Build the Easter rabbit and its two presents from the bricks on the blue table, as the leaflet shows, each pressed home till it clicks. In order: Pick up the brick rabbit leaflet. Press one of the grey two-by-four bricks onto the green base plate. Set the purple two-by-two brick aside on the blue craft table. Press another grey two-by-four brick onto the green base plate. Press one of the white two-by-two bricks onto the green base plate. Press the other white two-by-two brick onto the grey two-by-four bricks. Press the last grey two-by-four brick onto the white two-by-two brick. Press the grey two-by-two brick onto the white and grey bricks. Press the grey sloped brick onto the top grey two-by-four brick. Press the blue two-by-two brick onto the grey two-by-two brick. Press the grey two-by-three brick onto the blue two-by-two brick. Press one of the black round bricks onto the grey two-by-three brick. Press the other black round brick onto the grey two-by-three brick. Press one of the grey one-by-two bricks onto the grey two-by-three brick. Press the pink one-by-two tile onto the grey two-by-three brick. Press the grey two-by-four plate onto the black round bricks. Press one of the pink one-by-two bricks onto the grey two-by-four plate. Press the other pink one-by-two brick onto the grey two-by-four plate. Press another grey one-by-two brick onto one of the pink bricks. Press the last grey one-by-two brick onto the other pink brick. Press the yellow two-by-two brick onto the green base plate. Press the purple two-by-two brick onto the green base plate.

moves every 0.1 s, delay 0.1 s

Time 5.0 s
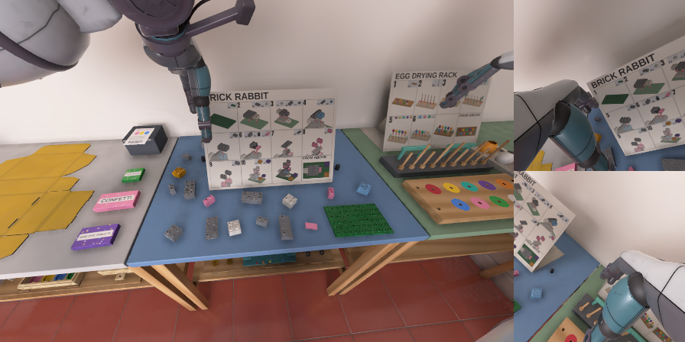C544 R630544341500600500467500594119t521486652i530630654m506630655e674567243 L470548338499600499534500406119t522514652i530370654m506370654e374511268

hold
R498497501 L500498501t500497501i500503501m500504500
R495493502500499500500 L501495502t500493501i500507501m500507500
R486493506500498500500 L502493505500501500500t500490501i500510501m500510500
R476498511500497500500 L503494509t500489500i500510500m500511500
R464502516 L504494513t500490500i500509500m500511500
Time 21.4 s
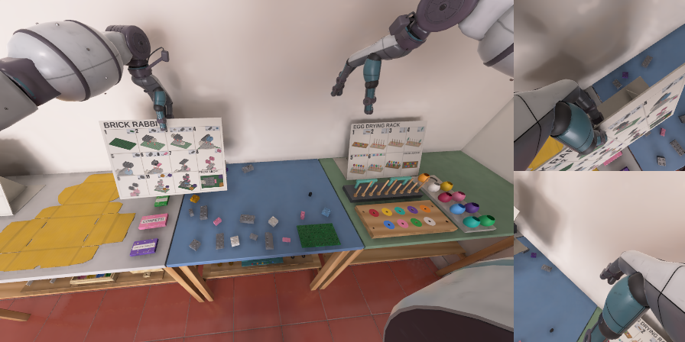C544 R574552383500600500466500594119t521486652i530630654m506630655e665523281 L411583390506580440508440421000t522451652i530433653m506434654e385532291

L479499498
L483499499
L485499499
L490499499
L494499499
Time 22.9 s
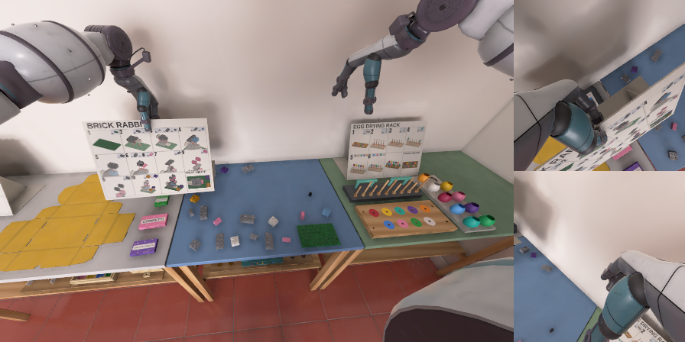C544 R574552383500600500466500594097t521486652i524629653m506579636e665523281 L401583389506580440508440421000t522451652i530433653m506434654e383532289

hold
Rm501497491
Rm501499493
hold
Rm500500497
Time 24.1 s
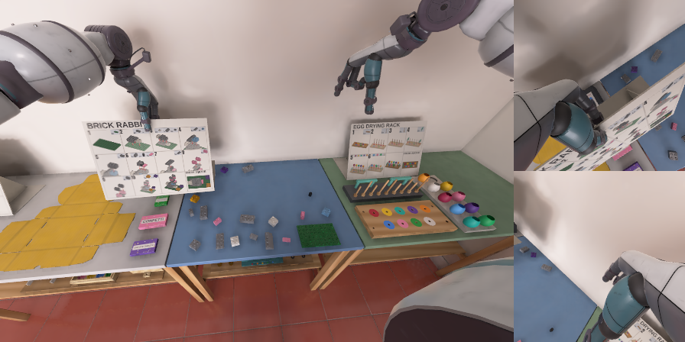C544 R576552382500600501466499594078t522489653i522620654m508554593e666526280 L401583389506580440508440421000t522451652i530433653m506434655e383532289

R514517482501499498500t500510500i500488500
R517527479500499498500t500510500i500495500
R517534480t500511500i500495500
R511542488t500506500
R503549497499501500500t500505500e495546491
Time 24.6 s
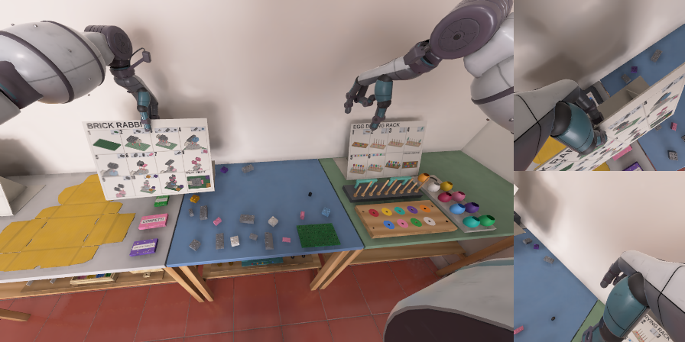C544 R583566374501600502465499594056t522505653i522607654m508554593e666563277 L401583389506580440508440421000t522451652i530433653m506434655e382532289

R495552505499502500500i500497500e498526491
R491552510499501501500t500506500i500494500m500500498e498517494 Lt501475489m501512493
R489551512t500502500i500501500m500501500e498509498
R489551513m500500501
R489548512m500500501
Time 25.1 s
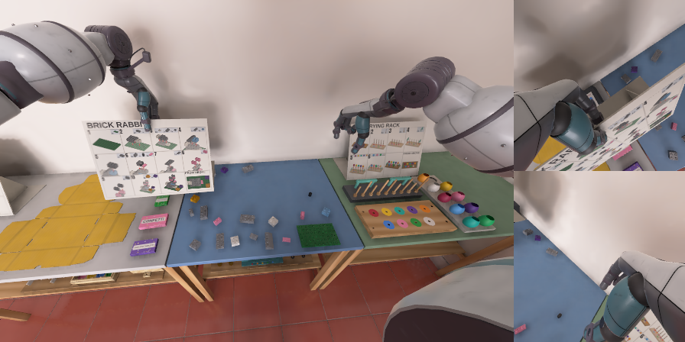C544 R579592378501600500466500594051t522509653i522606654m508555593e665571275 L401583389506580440508440421000t522451652i530433653m505434654e383532289

R490543511501500501500
R491536509
R493531507
R494524505
R496519503
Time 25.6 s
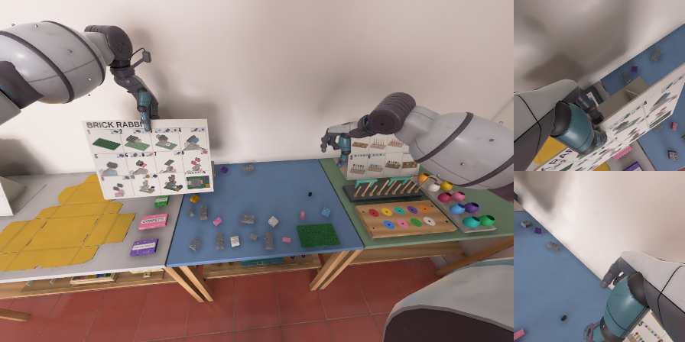C544 R575610382500600500466500594052t522509653i522607654m508554593e663574277 L401583389506580440508440421000t522451652i530433653m505434654e383532289

R498510502
hold
R500499500 L500499500
hold
hold
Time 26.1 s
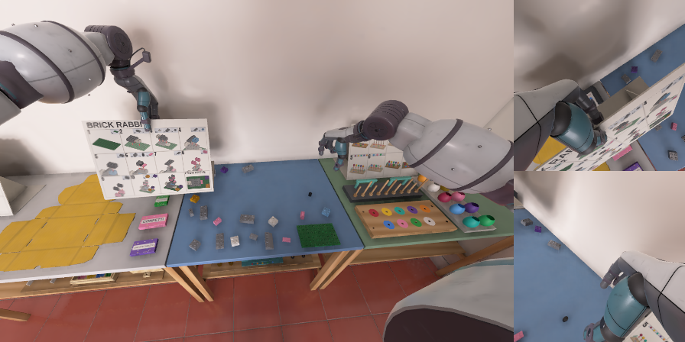C544 R574613383500600501466499594052t522509653i522607654m508554593e663576277 L401583389506580440508440421000t522451652i530433653m505434654e383532289

R499501501500497499500
R497502501500494499500
R493504504501491499500
R487507507501488498500
R480511511501485498500e483526517
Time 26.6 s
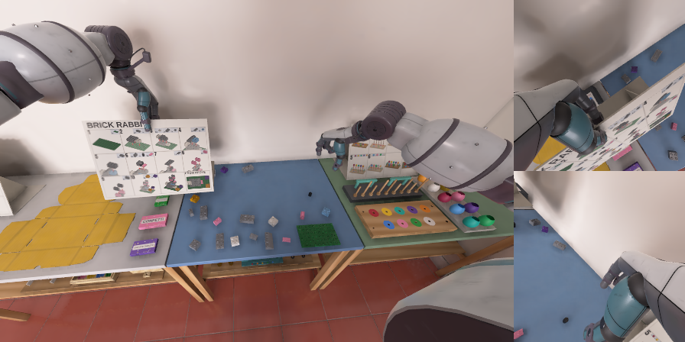C544 R572614385502600502456499590052t522509653i522607654m508554593e662576279 L401583389506580440508440421000t522451652i530433653m505434654e383532289

R471514515502483498500e474540522
R464519519502481498500e468543527
R460519522503480497500
R457519522503480497500
R455518520503480497500
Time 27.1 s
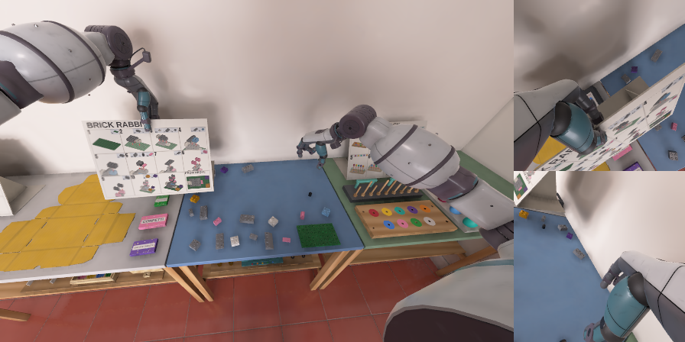C544 R554623394505600506429500571052t522509653i522607654m508554593e646594293 L401583389506580440508440421000t522451652i530433653m505434654e383532289

R456516519503480498500
R457514518504481498500
R458512518505481498500
R458510517505481498500
R460509517505480498500
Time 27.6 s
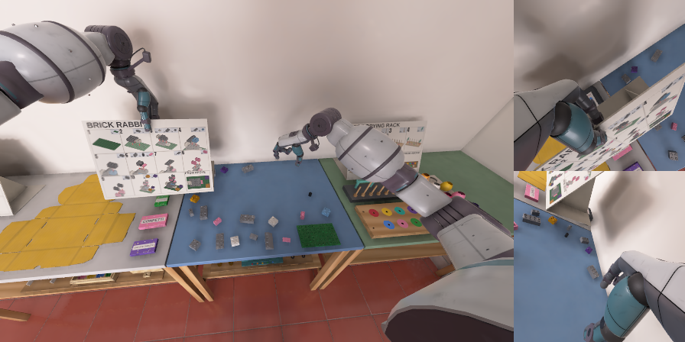C544 R533630403506599514410500543052t522509653i522607654m508554593e627603307 L401583389506580440508440421000t522451652i530433653m505434654e383532289

R461510518505480498500
R462512520505480499500
R462515521505481499500
R463518523505481499500
R464520525505481500500
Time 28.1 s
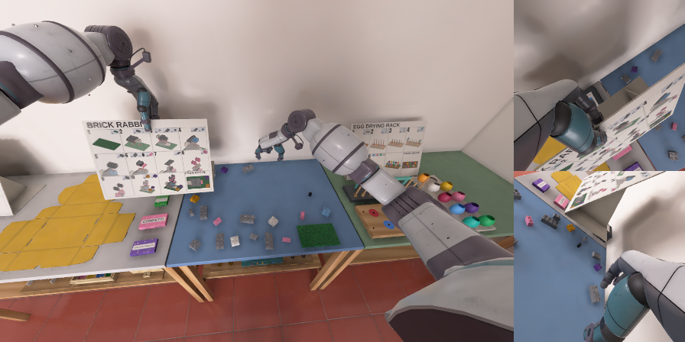C544 R513637413502597523400500509052t522509653i522607654m508554593e608606319 L401583389506580440508440421000t522451652i530433653m505434654e383532289

R465522526504480500500
R466524526505480500500 Lt500475489m502513493
R467525527505481500500
R470527526505481501500
R474527523504481501500 Lm499512493
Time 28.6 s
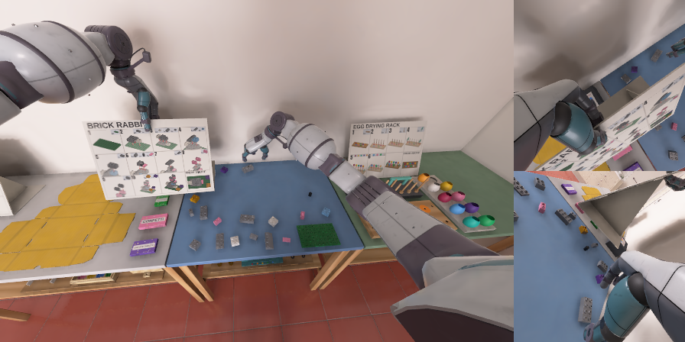C544 R496650427492595529403499475052t522509653i522607654m508554593e584606329 L401583389506580440508440421000t522451652i530433653m508434654e383532289

R479528519504483500500
R485526514504485500500
R491523509503488500500
R496518505502492500500
R499515502501496500500
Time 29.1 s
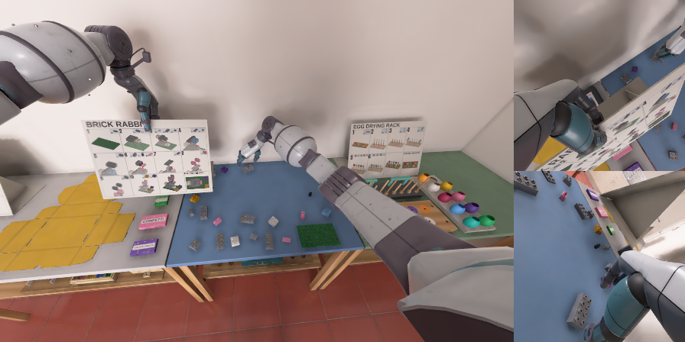C544 R488662433483594530412499452052t522509653i522607654m508554593e567603334 L401583389506580440508440421000t522451652i530433653m505435654e383532289

R501509501501498500500
hold
hold
hold
hold
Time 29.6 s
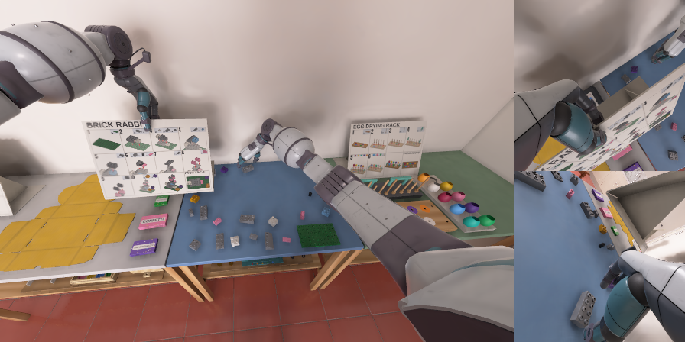C544 R488665433482594531413500451052t522509653i522607654m508554593e565603334 L401583389506580440508440421000t522451652i530433653m505435654e383532289

R501501501
R502502502500499499500
R502503503
R501506502
R501513501
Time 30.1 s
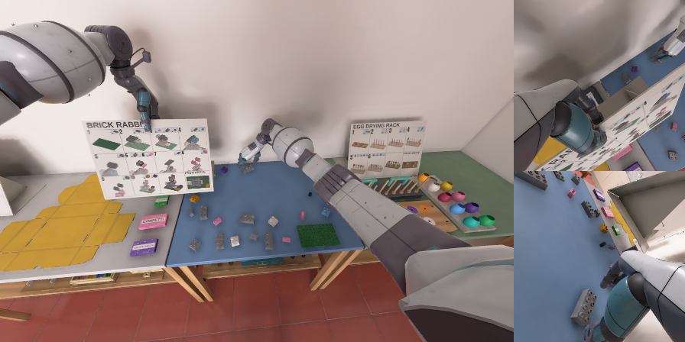C544 R489666434483594530414500450052t522509653i522607654m508554593e564602335 L401583389506580440508440421000t522451652i530433653m505435654e383532289

R501518500
R501517500
R500515500
R500511500500500500500
R500509500
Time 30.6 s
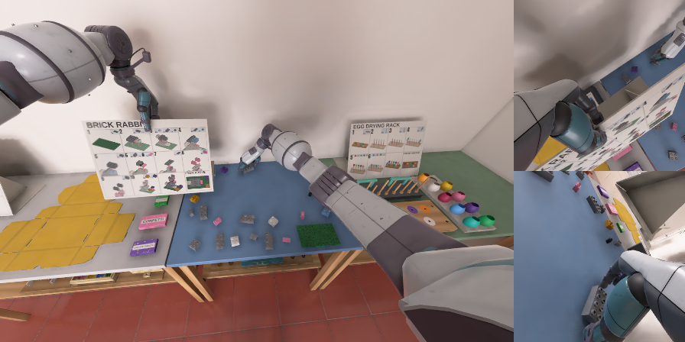C544 R489674434483594530414500450052t522509653i522607654m508554593e560603334 L401583389506580440508440421000t522451652i530433653m505435654e383532289

hold
hold
hold
hold
hold
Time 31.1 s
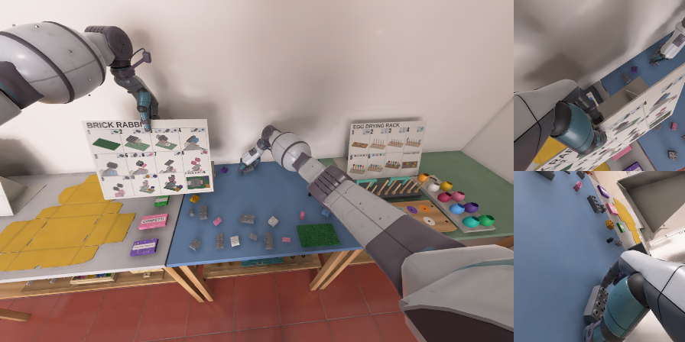C544 R489674434482594530414500450052t521509653i521607654m508554593e560603335 L401583389506580440508440421000t522451652i530433653m505435654e383532289

R500499500t500505500i500495500
R500494500t500508500i500492500
R500493500t500511500i500489500 Lt500475489i499515493m502513493
Rt500511500i500489500
Rt500504500i501495500
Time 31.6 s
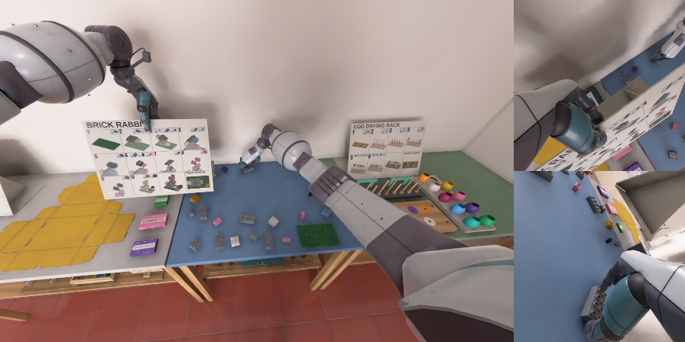C544 R489672434483594530414500450039t521518653i521598654m508554593e561603334 L401583389506580440508440421000t521451652i530433653m505435654e383532289

Rt501514499i502485499m500500496
Rt502525496i504475496
Rt502529495i504472495m500500496
Rt503531494i504470494m500500496
Rm500500496
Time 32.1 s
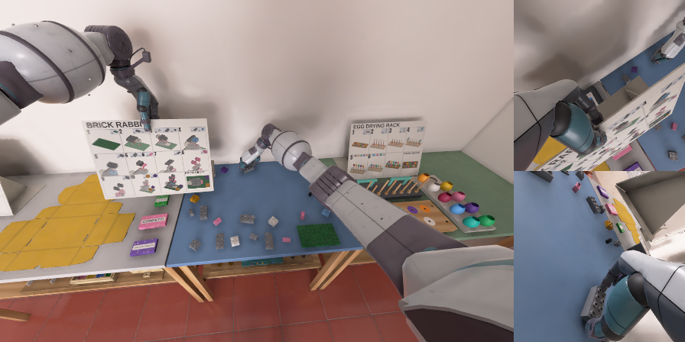C544 R489673434483594530414500450036t521519653i522596655m508555588e561603334 L401583389506580440508440421000t521451652i530433653m505435654e383532289

Rm500500496
R501496499m500500496
R502490498
R508487492m500500496
R517488483500499501500
